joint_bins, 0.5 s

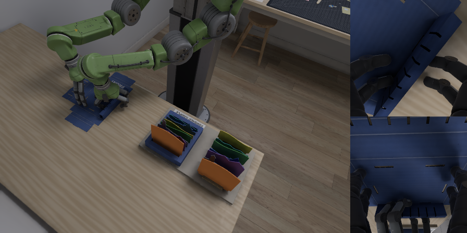R joints 10 -23 71 50 154 127 -55, 462 -181 841, -2 33 -94, -100 -6 0, 126, tips 18 -74 147, 18 74 147, -18 74 147, -18 -74 147. L joints -33 12 39 47 134 135 111, 453 -70 827, -17 2 -99, -60 79 12, 48, tips 18 32 130, 18 -32 130, -18 -31 131, -18 31 130. Torso joints 726. Base. Camera 811 417 1574, -50 -26 -82, -54 84 6

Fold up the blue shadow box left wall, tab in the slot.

128 128 128 128 128 128 128 236 128 128 128 128 128 128 128 128 128 128 128 128 128 111 143 136 131 121 69 94 128 130 129 128 128 128 128 126 128 128 128 128 128 128 128 128
